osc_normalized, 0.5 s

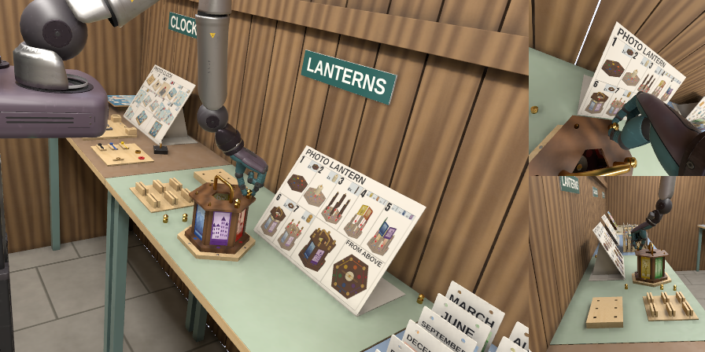R 531 -25 163, 5 -1 -100, 95 -31 5, 1, tips 15 34 124, 16 57 125, 6 44 65, -10 41 57, -21 41 52. Base. Camera -32 -948 646, 51 78 -37, 86 -48 16

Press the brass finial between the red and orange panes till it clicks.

[0.001, 0.000, -0.015, 0.000, 0.000, 0.000, 0.85, -0.012, -0.122, 0.032, -0.026, 0.115, 0.033, 0.000, 0.001, 0.008, 0.000, 0.000, 0.000, -0.002, -0.007, 0.007, 0.000, 0.000, 0.000]
